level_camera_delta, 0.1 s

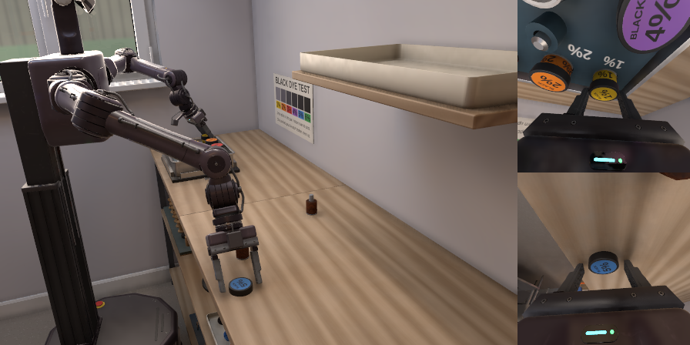R -73 568 862, 16 87 -47, 95 0 32, 75. L -252 479 1880, 43 86 29, -56 0 83, 54. Base. Camera 587, -2 33 94, 100 6 0

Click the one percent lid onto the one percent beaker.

R502500501500500500500 L500494501498500502490 B500500500
